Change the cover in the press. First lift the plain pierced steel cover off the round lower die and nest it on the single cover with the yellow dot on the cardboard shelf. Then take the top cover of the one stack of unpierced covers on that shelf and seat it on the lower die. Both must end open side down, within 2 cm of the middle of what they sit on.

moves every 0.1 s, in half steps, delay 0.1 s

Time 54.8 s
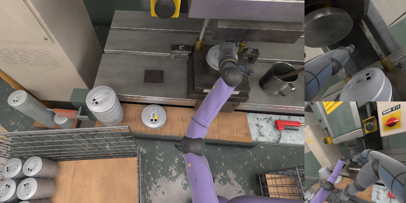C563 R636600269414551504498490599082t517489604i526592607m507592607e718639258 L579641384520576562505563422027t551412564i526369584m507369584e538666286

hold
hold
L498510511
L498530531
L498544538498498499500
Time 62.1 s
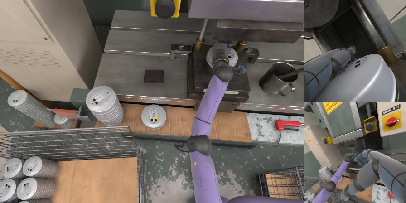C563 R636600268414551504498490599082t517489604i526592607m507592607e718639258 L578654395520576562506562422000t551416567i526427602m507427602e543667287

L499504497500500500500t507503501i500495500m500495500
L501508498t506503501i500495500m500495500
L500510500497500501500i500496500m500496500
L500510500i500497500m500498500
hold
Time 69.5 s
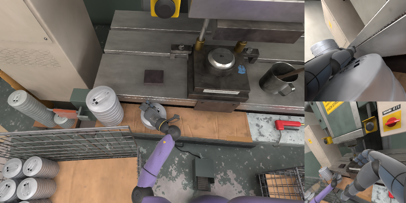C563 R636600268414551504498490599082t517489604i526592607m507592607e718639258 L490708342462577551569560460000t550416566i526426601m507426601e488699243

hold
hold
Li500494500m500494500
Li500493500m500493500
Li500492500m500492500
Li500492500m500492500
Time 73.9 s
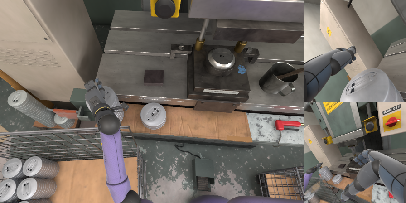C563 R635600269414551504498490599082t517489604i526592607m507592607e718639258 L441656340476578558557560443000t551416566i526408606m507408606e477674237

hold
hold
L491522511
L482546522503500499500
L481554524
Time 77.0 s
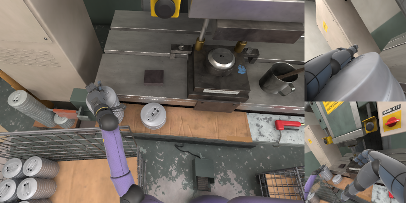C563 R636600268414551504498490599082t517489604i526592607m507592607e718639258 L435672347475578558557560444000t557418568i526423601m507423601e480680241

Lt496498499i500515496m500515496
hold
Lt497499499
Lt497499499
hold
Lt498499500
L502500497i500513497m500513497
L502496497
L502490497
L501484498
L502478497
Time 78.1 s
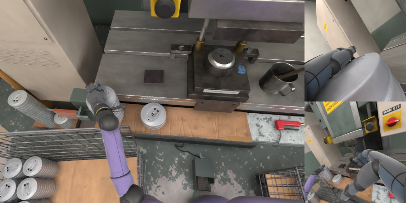C563 R636600269414551504498490599082t517489604i526592607m507592607e718639258 L435671347475578558557560444000t551415566i526424601m507424601e480680241

L502472497
L502462497
L504464498
hold
L502492497
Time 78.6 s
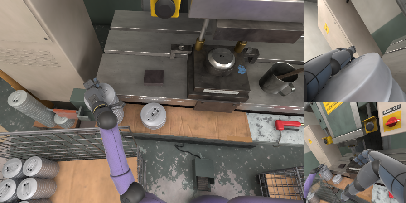C563 R635600268414551504498490599082t517489604i526592607m507592607e718639258 L435665347475577558557560445000t551415566i526424601m507424601e480677244

hold
hold
L526488495500504500500i500512497m500512497
L555480493500508500500i500511498m500511498e492498486
L579474488500512500500i500510498m500510498
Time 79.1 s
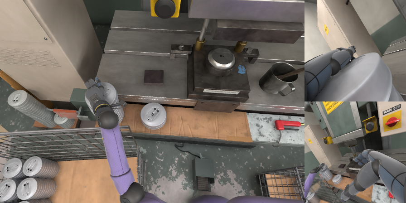C563 R635600269414551504498490599082t517489604i526592607m507592607e718639258 L441663347477577559556561443000t551415566i526424601m507424601e479677242

L593472487500514500500i500509498m500509498
L602468488500514500500
L604468489500514500500m500508498
L604468489500516500500i500508498
L604470489500516500500
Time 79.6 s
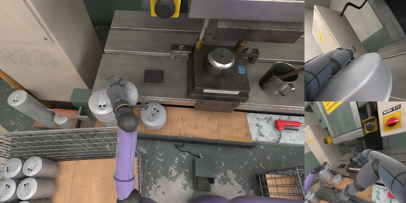C563 R636600269414551504498490599082t517489604i526592607m507592607e718639258 L464656345483577562548561437000t551415566i526424601m507424601e478677239

L602468488500514500500
L604468489500516500500
L606470493498516499500e520504537
L606474497498516499500i500508499m500508499e526504546
L609478504500516500500e532508551
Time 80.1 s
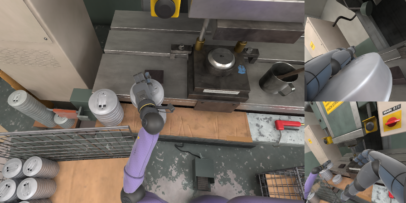C563 R635600268414551504498490599082t517489604i526592607m507592607e718639258 L495649343493577563538561430000t551415566i526424601m507424601e482678247

L606482509500516500500
L606486513500516500500
L606486516501516498500
L605488518501518498500
L604488517500516500500
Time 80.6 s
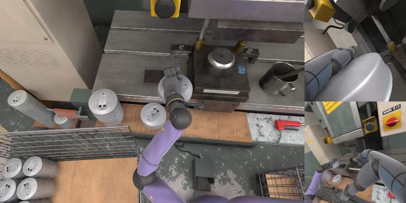C563 R636600269414551504498490599082t517489604i526592607m507592607e718639258 L524646348503577564527561425000t551415566i526424601m507424601e493679261

L604488517500516500500
L604488517500516500500e554492546
L605490518500516500500e555490544
L604490520502516501500
L600492531500518500500
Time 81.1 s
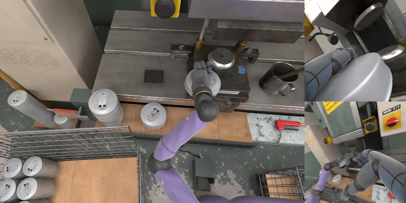C563 R636600269414551504499490599082t517489604i526592607m507592607e718639258 L552644354512577563516561422000t551415566i526424601m507424601e508678274

L593492543500518500500
L581498559500512500500
L568502575500508500500
L556504586501508498500
L544506591503508499500
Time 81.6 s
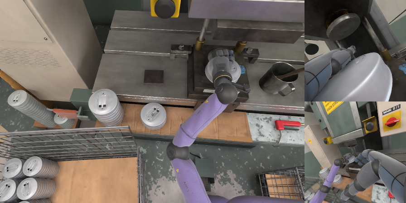C563 R636600269414551504498490599082t517489604i526592607m507592607e718639258 L572644369518578560507560420000t551415566i526424601m507424601e523674282

L532510588
L523510583
L513516568
L504522549
L497528528
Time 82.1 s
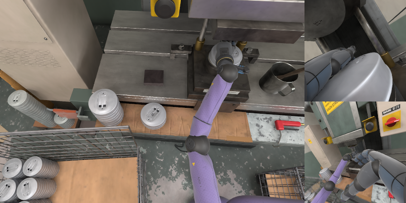C563 R636600269414551504499490599082t517489604i526592607m507592607e718639258 L579649392520577560505561421000t551415566i526424601m507424601e543664287

L496530514
L497526505
L498520499500500500500
L499508497
L499502497
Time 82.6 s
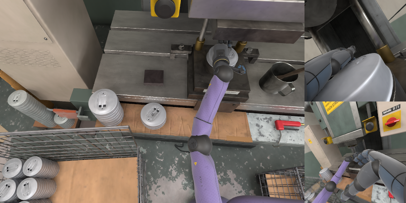C563 R636600268414551504498490599082t517489604i526592607m507592607e718639258 L579655395520577560505561421000t551415566i526425601m507425601e544667287

hold
hold
Li500492500m500492500
hold
Li500492500m500492500
Li500495500m500495500
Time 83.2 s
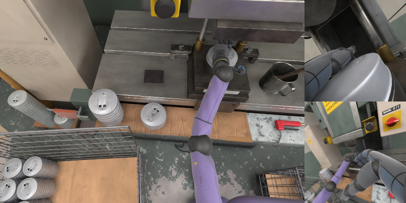C563 R636600269414551504498490599082t517489604i526592607m507592607e718639258 L579656395520577560505561421000t551415566i526417601m507417601e544667287

Li500501502m500501502
Li500503502m500503502
Li500503502m500503502
Li500502502m500502502
hold
Li500499501m500499501
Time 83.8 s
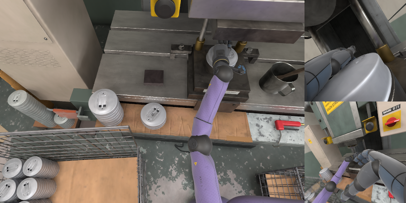C563 R636600268414551504498490599082t517489604i526592607m507592607e718639258 L579656395520577560505561421000t551415566i526418605m507418605e544667287

Li500498501m500498501
hold
Li500498501m500498501
Li500498501m500498501
L498498496i500497501m500497501
Li500497500m500497500
Li500497500m500497500
Li500497500m500497500
hold
Li500498500m500498500
L499490495i500498500m500498500
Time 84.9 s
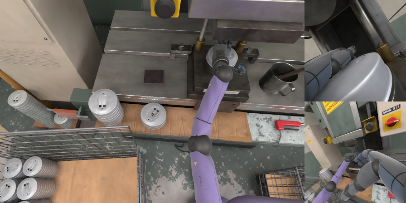C563 R636600269414551504498490599082t517489604i526592607m507592607e718639258 L579656395520577560505561421000t551415566i526411606m507411606e544667287

L497476489i500498500m500498500
L498456480i500498500m500498500e492480498
L499444467i500498500m500498500
L495442449
L490446429
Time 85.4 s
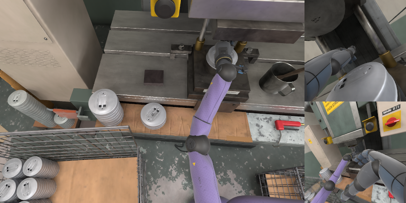C563 R636600268414551504498490599082t517489604i526592607m507592607e718639258 L578645388520577561505561421000t551415567i526408606m507408606e540665286

L484454416
L478462408503500499500
L472470405
L469476407503500499500e439518481
L468476409504500500500
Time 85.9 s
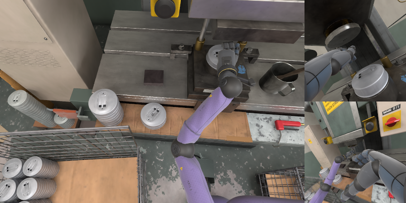C563 R636600269414551504498490599082t517489604i526592607m507592607e718639258 L572636365520575562506563422000t551415567i526408606m507408606e524670283

L465474405504500500500
L468478412503500499500
L470478420503500499500
L479484441503500499500
L491492472
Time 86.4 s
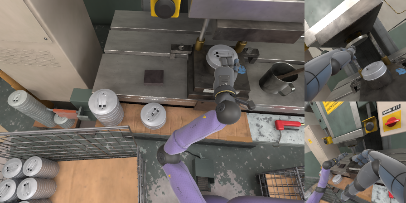C563 R636600268414551504498490599082t517489604i526592607m507592607e718639258 L564631344520573566506566425000t551415567i526408606m507408606e512672277

hold
L501496498
hold
hold
hold
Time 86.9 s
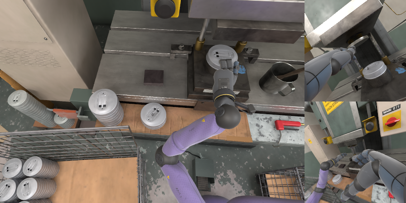C563 R636600269414551504498490599082t517489604i526592607m507592607e718639258 L564631343520573566506566425000t551415567i526408606m507408606e512672277

L501496498
hold
L501496498
hold
hold
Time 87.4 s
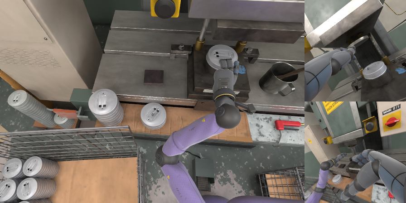C563 R636600269414551504498490599082t517489604i526592607m507592607e718639258 L564631343520573566506566425000t551415567i526408606m507408606e512672277

hold
hold
hold
hold
hold
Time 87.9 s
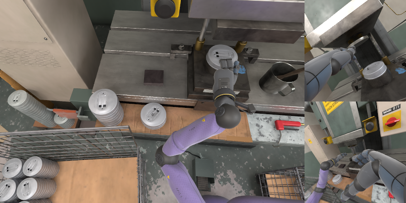C563 R636600269414551504498490599082t517489604i526592607m507592607e718639258 L564631343520573566506566425000t551415567i526408606m507408606e512672277

done
